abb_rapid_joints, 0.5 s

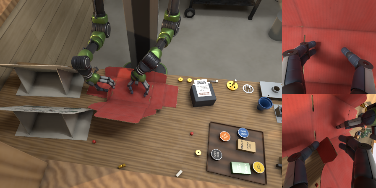R joints 5 10 99 8 -104 -94, 537 -141 71, 6 74 -67, -8 68 73, 51, tips 0 -35 146, 12 33 146, -12 33 147. L joints -18 1 102 33 -76 92, 532 29 22, 42 0 -91, -12 -99 -5, 66, tips 0 42 146, 12 -41 146, -12 -41 146. Torso joints 677. Base. Camera 1144 141 1057, -50 -8 -86, -8 100 -4
T_ROB_R: MoveAbsJ [4.8,10.1,98.9,8.1,-103.6,-93.5], vmax, fine, tool0;
T_ROB_R: g_MoveTo 50.6;
T_ROB_R: Set_thumb [0.0,-34.9,145.9];
T_ROB_R: Set_index [11.5,32.6,146.5];
T_ROB_R: Set_middle [-11.5,33.1,146.6];
T_ROB_L: MoveAbsJ [-18.1,1.2,102.3,33.3,-75.8,91.5], vmax, fine, tool0;
T_ROB_L: g_MoveTo 65.7;
T_ROB_L: Set_thumb [0.0,41.9,145.6];
T_ROB_L: Set_index [11.5,-40.8,146.4];
T_ROB_L: Set_middle [-11.5,-41.0,146.3];
Set_torso [677.2];
Set_base [0.0,0.0,0.0];

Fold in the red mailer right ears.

T_ROB_R: MoveAbsJ [6.8,-3.9,121.1,6.2,-104.7,-94.6], vmax, fine, tool0;
T_ROB_R: g_MoveTo 50.3;
T_ROB_R: Set_thumb [0.0,-35.0,146.0];
T_ROB_R: Set_middle [-11.5,33.3,146.6];
T_ROB_L: MoveAbsJ [-18.1,1.3,100.6,33.2,-75.1,90.7], vmax, fine, tool0;
T_ROB_L: g_MoveTo 74.1;
T_ROB_L: Set_thumb [0.0,47.8,145.6];
T_ROB_L: Set_index [11.5,-40.6,146.6];
T_ROB_L: Set_middle [-11.5,-45.2,147.6];
Set_torso [676.3];
Set_base [0.1,-0.1,0.0];
